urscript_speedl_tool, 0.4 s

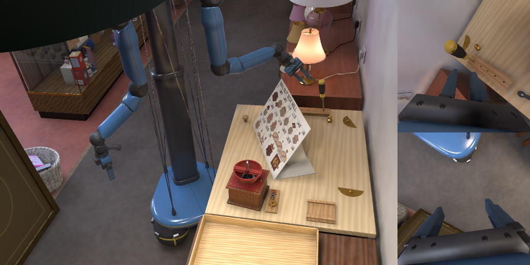R -617 1385 1510, 0 100 0, 53 0 -85, 94. L 453 1126 1821, 66 67 -34, -75 63 -22, 30. Base. Camera 2111, -6 61 79, 99 10 0

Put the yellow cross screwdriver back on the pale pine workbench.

speedl(in_tool([0.000, 0.000, 0.000, 0.00, 0.00, 0.00]), a=5) # right
rq_move(0) # right
speedl(in_tool([-0.050, 0.066, 0.086, 0.20, 0.49, -0.97]), a=5) # left
rq_move(174) # left
set_base([0.000, 0.000, 0.000])
